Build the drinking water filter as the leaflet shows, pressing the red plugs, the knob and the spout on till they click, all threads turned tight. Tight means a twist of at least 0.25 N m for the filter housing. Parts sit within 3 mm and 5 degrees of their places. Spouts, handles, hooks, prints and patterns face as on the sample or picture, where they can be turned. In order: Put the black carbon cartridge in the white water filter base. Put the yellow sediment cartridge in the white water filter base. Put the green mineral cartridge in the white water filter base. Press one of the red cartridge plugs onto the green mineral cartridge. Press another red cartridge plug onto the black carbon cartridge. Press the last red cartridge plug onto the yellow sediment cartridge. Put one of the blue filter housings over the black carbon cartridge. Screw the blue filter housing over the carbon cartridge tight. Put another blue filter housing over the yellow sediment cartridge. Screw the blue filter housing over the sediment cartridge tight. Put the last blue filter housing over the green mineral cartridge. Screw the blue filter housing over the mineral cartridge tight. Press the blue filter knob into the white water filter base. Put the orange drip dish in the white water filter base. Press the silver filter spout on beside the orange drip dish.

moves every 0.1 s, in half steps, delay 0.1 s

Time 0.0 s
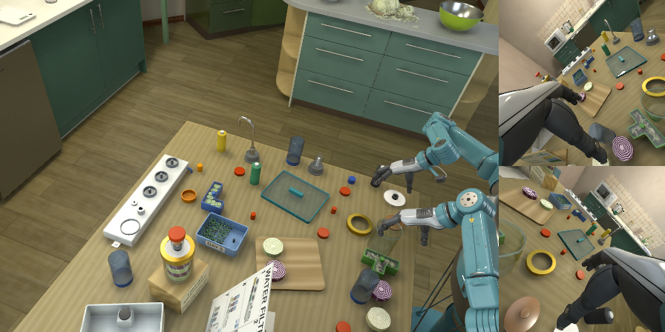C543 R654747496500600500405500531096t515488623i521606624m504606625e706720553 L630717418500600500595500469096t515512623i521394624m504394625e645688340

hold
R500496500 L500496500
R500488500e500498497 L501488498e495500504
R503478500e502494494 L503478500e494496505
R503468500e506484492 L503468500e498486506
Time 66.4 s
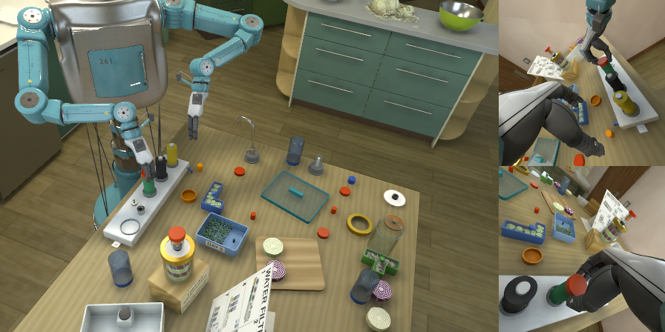C543 R436749497500600503551502414046t514514625i522576626m504575626e349699514 L472731544500600500509500600088t515505624i521401626m504402625e519669625

R498450503t501490500i499512500m500513500 L500470500500526500500
R483434515 L500482500500516500500
R467428530
R455430541
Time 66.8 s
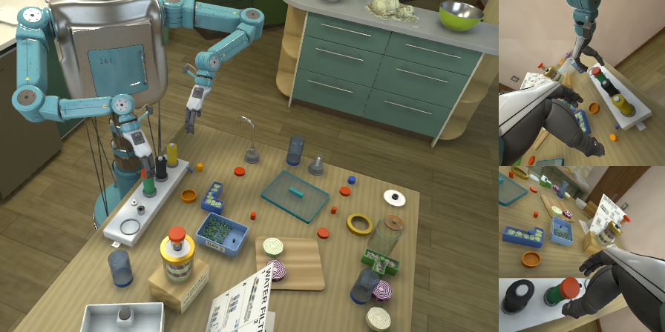C543 R433738499501600502551502414072t515503625i521590626m504590626e346694511 L472726543500600500525500597088t515505624i521401626m504402625e520666626

R448436548499500502500e468476485
R445440551 L500500500
R445444551499502502500t500501500
R452452546
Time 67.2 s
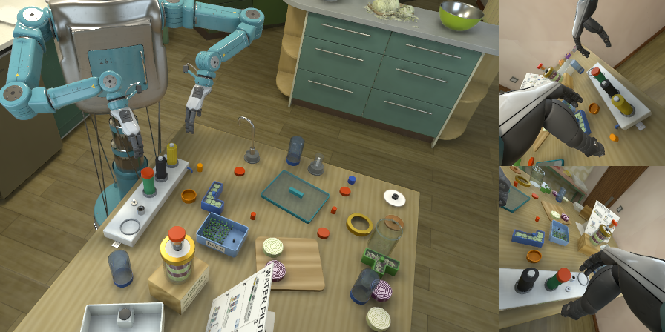C543 R422725509501600501551501414073t515502625i521590626m504590626e340690509 L472726543500600500525500597088t515505624i521401626m504402625e520666626

R459464537499500502500
R477480520
R492494507
hold
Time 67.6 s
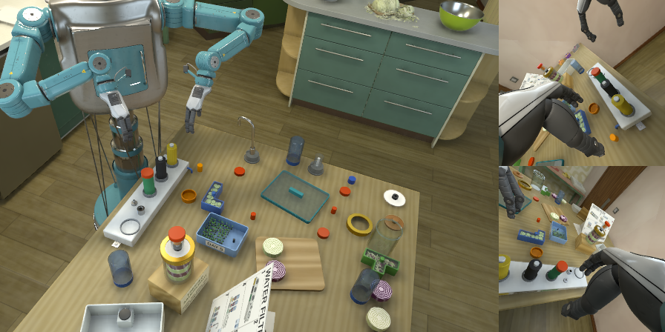C543 R415718515500600500551500414072t515503625i521590626m504590626e338689508 L472726543500600500524500597088t515505624i521401626m504402625e520666626

R500500500
B499500500
B494503500
B485509500
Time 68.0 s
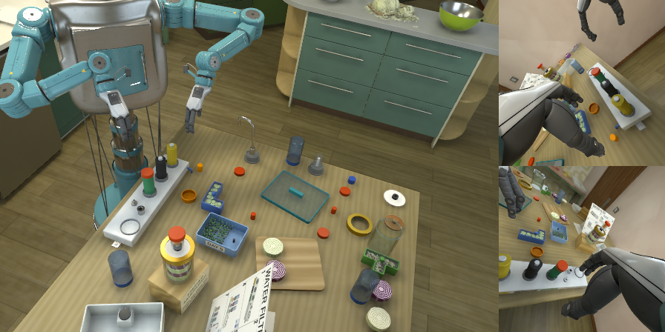C543 R415718516500600501550500414072t515503625i521590626m504590626e338689509 L472726544500600500524500597088t515505624i521401626m504402625e520666627

B475516500
B465522500
B457526500
B452529500
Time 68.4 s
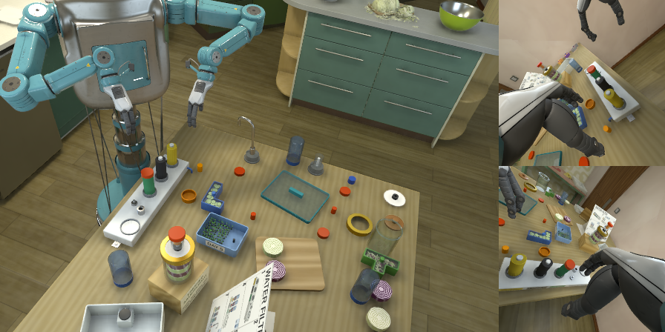C543 R417718527500600501551501414072t515503625i521590626m504590626e339689520 L474726555500600500524500597088t515505624i521401626m504402625e521666638

B448532500
B447533500
B448532500
B451530500
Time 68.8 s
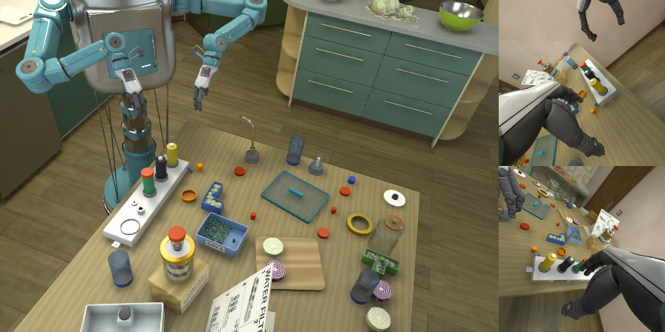C543 R420718557500600500550500414072t515503625i521590626m504590626e343689553 L477726586500600500524500597088t515505624i521401626m504402625e525666671

B455527500
B462523500
B471518500
B481512500
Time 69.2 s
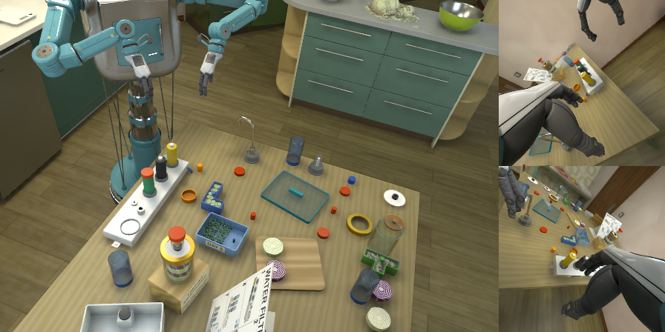C543 R423718578500600500550500414072t515503625i521590626m504590626e345689570 L480726606500600500524500597088t515505624i521401626m504402625e527666688

B491505500
B498505500
B501513500
B501525500
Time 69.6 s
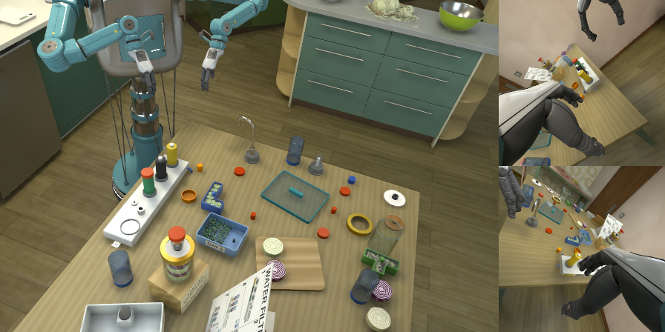C543 R424718584500600500550500414072t515503625i521590626m504590626e348689577 L481726612501600500524500597088t515505624i521401626m504402625e530666695

L508502503499500502500 B500537500
B500547500
B499554500
B499559500
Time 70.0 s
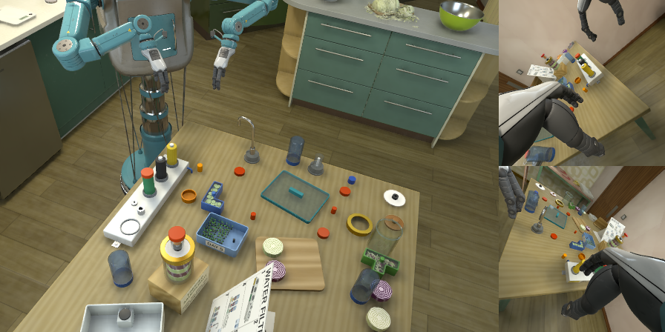C543 R440718591500600500551500414072t515503625i521590626m504590626e366689585 L497726619500600500524500597088t515505624i521401626m504402625e548666703

B500563500
B500564500
B500562500
B500557500
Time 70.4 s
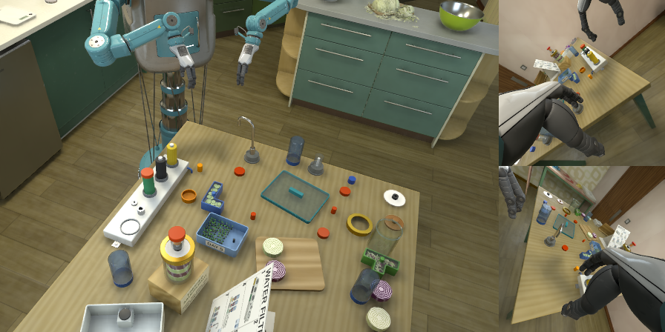C543 R466718603500600500551500414072t515503625i521590626m504590626e392689597 L523726631500600500524500597088t515505624i521401626m504402625e573666715

B500551500
B500543500
R498500499 B500533500
B500522500
